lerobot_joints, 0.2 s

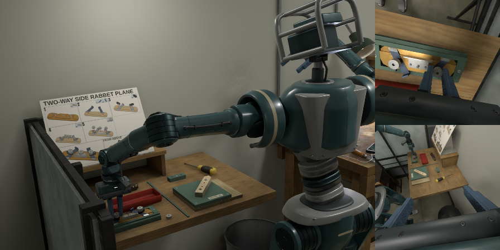R joints 87 60 -48 86 -52 91 -50, 466 -248 456, 14 80 -58, 99 -7 14, 110. L joints 33 96 -63 80 -79 62 165, 294 637 51, -1 0 -100, -4 100 0, 20. Torso joints 484. Base. Camera -957 913 714, 88 -40 -27, -42 -90 -5
{"right_j1.pos": 87.4, "right_j2.pos": 60.2, "right_j3.pos": -47.7, "right_j4.pos": 86.2, "right_j5.pos": -51.8, "right_j6.pos": 91.4, "right_j7.pos": -50.1, "right_grip.pos": 100, "left_j1.pos": 33.3, "left_j2.pos": 96.4, "left_j3.pos": -63.5, "left_j4.pos": 80.5, "left_j5.pos": -78.6, "left_j6.pos": 62.3, "left_j7.pos": 165.0, "left_grip.pos": 18, "t1.pos": 483.8, "forward.pos": 0.0, "left.pos": 0.0, "turn_left.pos": 0.0}

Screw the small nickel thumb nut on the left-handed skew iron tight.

{"right_j1.pos": 87.6, "right_j2.pos": 60.1, "right_j3.pos": -47.7, "right_j4.pos": 86.1, "right_j5.pos": -51.9, "right_j6.pos": 91.5, "right_j7.pos": -50.0, "right_grip.pos": 100, "left_j1.pos": 38.4, "left_j2.pos": 96.4, "left_j3.pos": -67.9, "left_j4.pos": 80.5, "left_j5.pos": -78.9, "left_j6.pos": 62.5, "left_j7.pos": 145.9, "left_grip.pos": 0, "t1.pos": 483.0, "forward.pos": -0.2, "left.pos": 0.0, "turn_left.pos": 0.0}
